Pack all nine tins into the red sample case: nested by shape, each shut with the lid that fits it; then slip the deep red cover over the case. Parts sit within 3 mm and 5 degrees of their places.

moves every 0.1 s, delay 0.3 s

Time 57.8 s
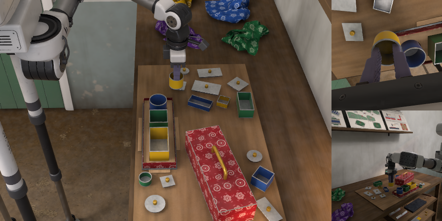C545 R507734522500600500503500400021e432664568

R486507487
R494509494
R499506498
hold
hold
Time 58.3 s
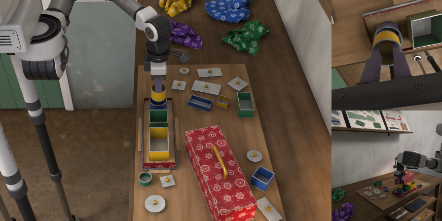C545 R494737511500600500503500400021e426662568

hold
R500510500
R500521500
R500526500
R500526500
R499521500
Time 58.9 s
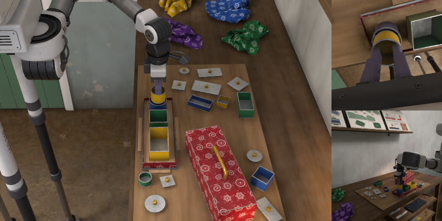C545 R494739511500600500503500400021e427664569

R499515500
R500509500
hold
R500501500
R500500500500500500490
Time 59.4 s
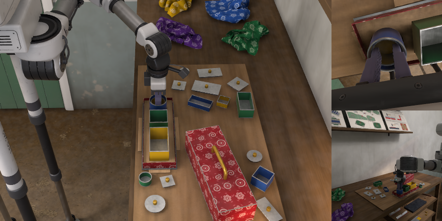C545 R494751511500600499503500400021e430670569

R500500500500500500490
R500500500500500500490
hold
R500500500500500500503
hold
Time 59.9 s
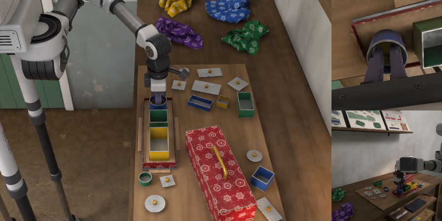C545 R494752511500600500503500400011e430670569

hold
hold
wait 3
R500486500
R500470499500501500500
R501456498500503500500e493481497
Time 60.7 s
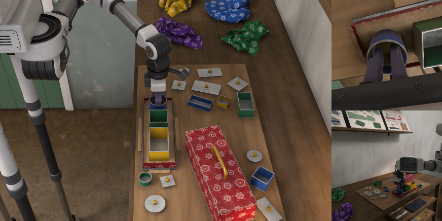C545 R494753511500600500503500400014e430670569

R505448496500505500500
R514452488500507500500
R523462478500508501500
R533479468500509501500
R541493461500509500500
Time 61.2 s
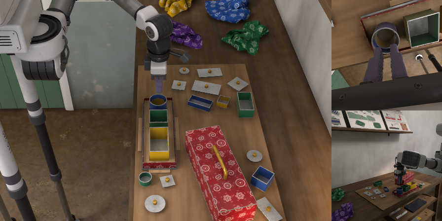C545 R496732509501600500498500400014e427662568

R544500458500509500500
R544500457500509500500
R544500457500509499500
R545500458500509499500
R545501458500509499500
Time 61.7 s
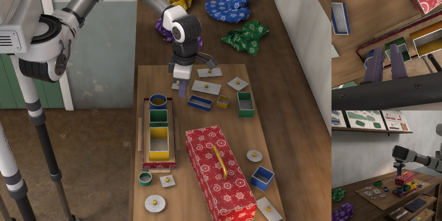C545 R516724490499600500481500402014e454657559

R545501458500510499500
R545501458500510499500
R545500458499509499500
R544500458500509499500
R544501458500509499500
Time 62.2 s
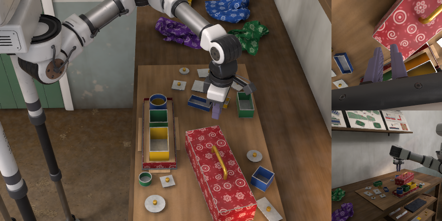C545 R537724469499600500465500406014e481659539

R543503459500509499500
R541508463500509499500
R532522471500508499500
R521535481500507499500
R512538491500506499500
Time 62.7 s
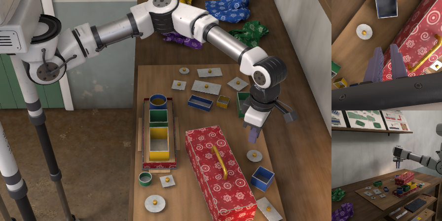C545 R563725443499600500448499414014e499665511

R505533498500504499500
R501524501
R500516501
hold
R500503501
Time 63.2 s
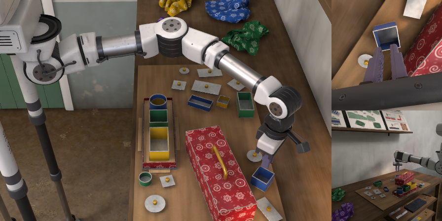C545 R571741436499600500439500420014e505675496

hold
hold
R499508500
R498516499
R499520499
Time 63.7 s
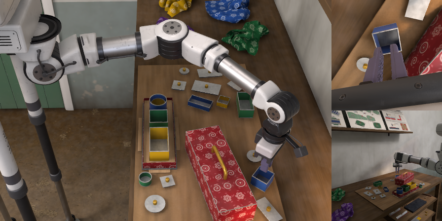C545 R571744436500600500439500420014e505677496

R500518500
R500513500
R500509500500501500513
hold
R500501500
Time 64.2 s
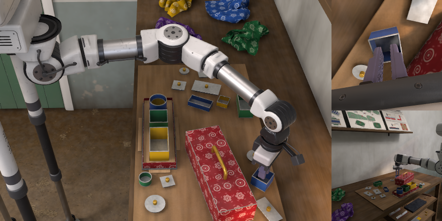C545 R571753436499600500439500420014e505681496

R500500500
hold
hold
hold
hold
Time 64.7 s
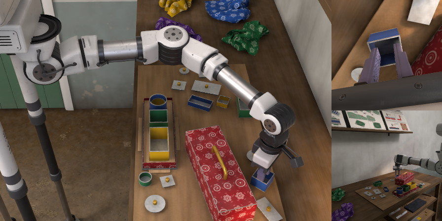C545 R571754436499600500439500421024e505682496

R500486501500498499500
R498470502500496499500
R491456506500494500500
R483450511500491501500
R474453519500490500500
R465461525500490500500
R458471530500490501500
